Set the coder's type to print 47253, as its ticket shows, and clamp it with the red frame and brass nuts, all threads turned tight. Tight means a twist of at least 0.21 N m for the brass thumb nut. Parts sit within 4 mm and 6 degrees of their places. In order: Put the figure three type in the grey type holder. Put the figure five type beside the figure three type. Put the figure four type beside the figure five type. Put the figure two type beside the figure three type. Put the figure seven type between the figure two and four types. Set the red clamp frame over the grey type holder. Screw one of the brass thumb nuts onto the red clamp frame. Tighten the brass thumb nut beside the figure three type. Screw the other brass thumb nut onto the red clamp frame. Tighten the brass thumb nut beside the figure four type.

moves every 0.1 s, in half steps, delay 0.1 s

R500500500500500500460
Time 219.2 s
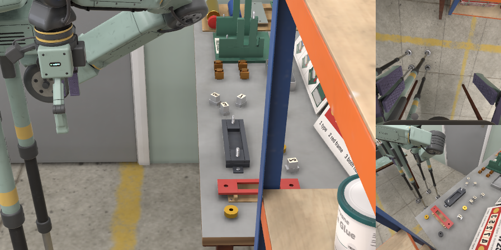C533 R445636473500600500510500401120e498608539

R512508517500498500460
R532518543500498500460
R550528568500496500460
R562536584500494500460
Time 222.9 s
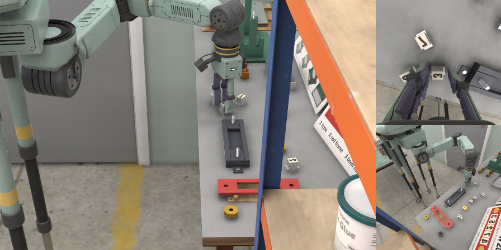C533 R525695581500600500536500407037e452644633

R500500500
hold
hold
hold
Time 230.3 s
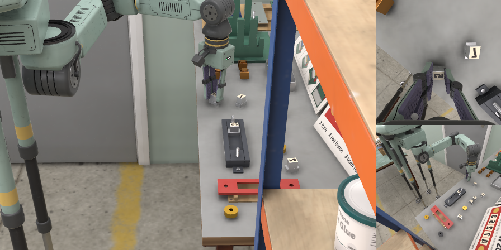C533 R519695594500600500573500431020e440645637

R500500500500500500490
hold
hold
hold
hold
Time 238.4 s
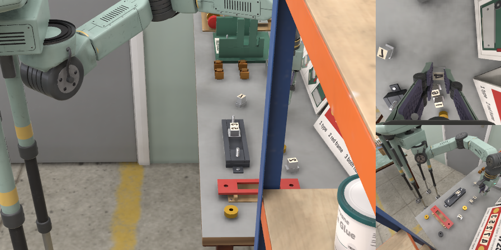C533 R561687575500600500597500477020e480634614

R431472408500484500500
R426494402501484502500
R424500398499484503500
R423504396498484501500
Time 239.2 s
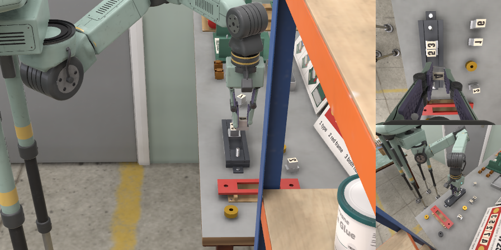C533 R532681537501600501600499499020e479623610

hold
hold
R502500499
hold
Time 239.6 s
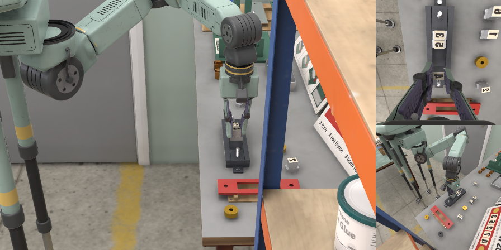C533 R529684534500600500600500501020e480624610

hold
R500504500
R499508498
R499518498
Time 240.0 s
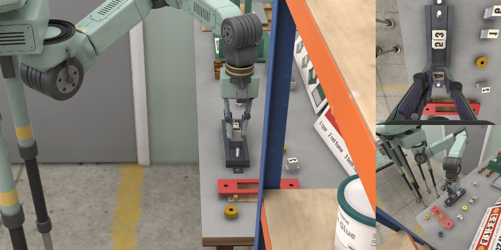C533 R529685534500600500600500501020e480624610

R500526500
R500528500
R502522499
R500516496
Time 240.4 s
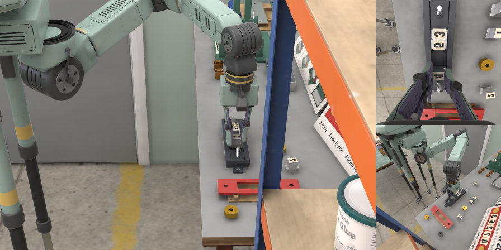C533 R529690533500600500600500501020e481626610

R501514493
R500510496
R501504497
R501502497499500498500
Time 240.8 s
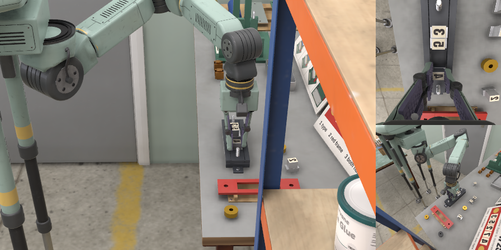C533 R530692533500600500600500501020e482627609

hold
hold
R501502497498500501510
hold
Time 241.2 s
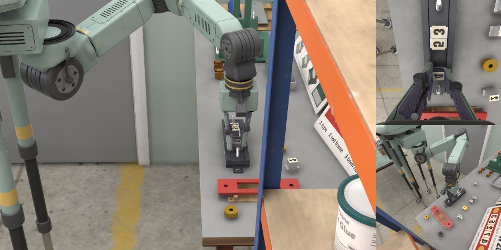C533 R530693533500600500600500501020e482627609

R500502500500500500500
hold
hold
hold
R500478500
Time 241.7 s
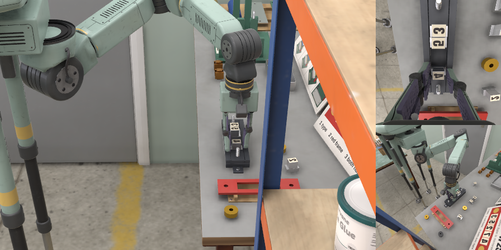C533 R530693532500600500600500501030e482627609

R505458498500500500508
R533452485500496500500
R563462470500492500500
R584478458500488500500
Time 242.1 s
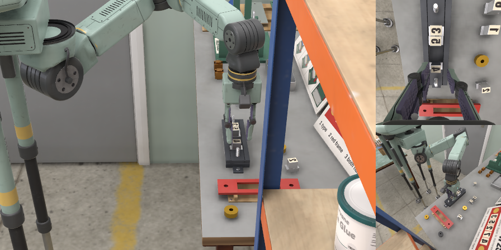C533 R533686531500600500600500502037e483625607

R592494455500486500500
R590506456502488499500
R584516458501488497500
R565530469
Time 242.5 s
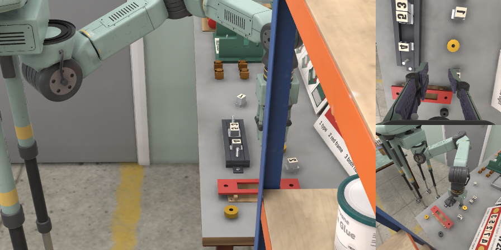C533 R549683523499600500599501510038e495625592

R540540482499496498500
R518530492
hold
hold
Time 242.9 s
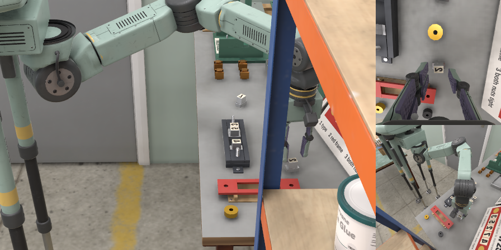C533 R561690517499600500599501515038e501630584

hold
R501520502499496498500
R501536502499492498500
R501532502500494500500
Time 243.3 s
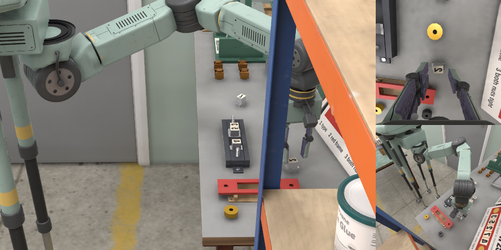C533 R561691517500600500599500516038e500630584

R500516500
hold
hold
R500500500500500500475
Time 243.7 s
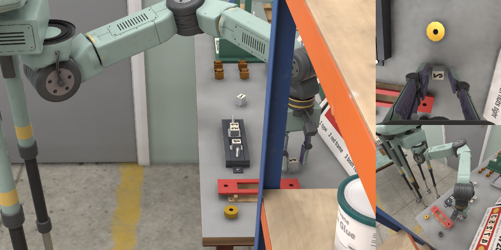C533 R561695517500600500598500519038e501632585

hold
hold
hold
hold
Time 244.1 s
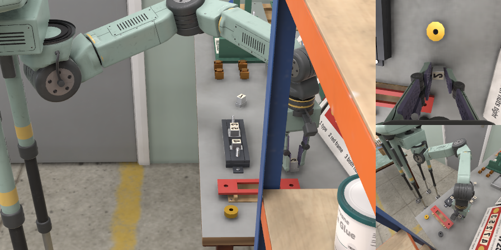C533 R561696517500600500598500519022e501632585

hold
hold
hold
R500500500500500500490
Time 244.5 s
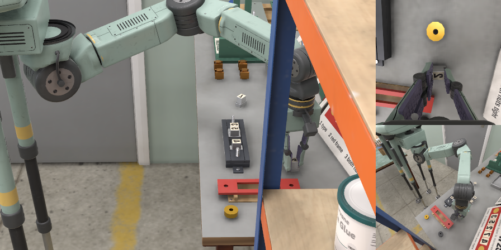C533 R561696517500600500598500519020e501632585

hold
hold
hold
hold
R498478501
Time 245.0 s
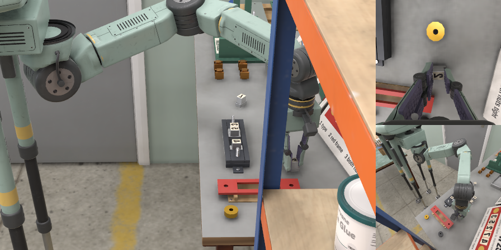C533 R561696517500600500598500519020e501632585

R495454502
R477432517500504500500
R456424533500508500500
R430444553500512500500
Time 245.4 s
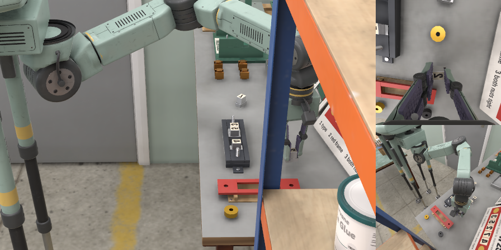C533 R559687519501600500598499518020e499628587

R409474567501514502500e440492586
R402496574501516502500e436518597
R405506573501516502500e432522589
R423522558499512503500
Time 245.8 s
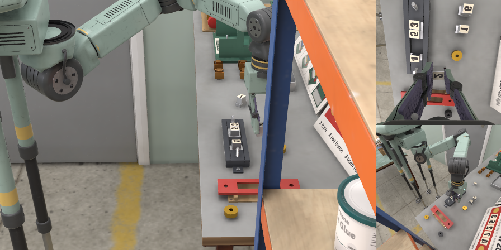C533 R541679532502600500600498508020e486625604

R447534539500508504500
R473526519
hold
hold
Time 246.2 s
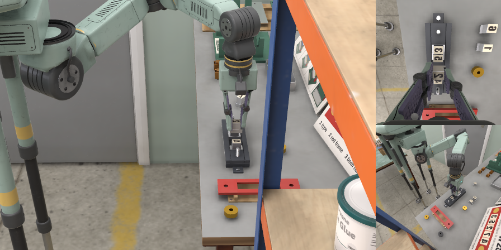C533 R529684541501600500600499501020e477629615

hold
R501504502
R501510502
R501520502
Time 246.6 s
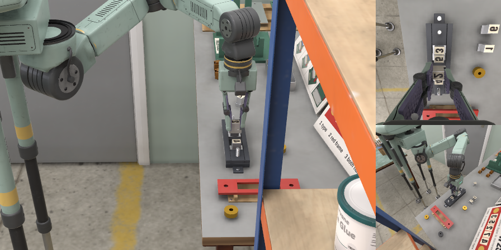C533 R529684541500600500600500501020e477629615

R502526499
R502526499
R500522500
R500516504
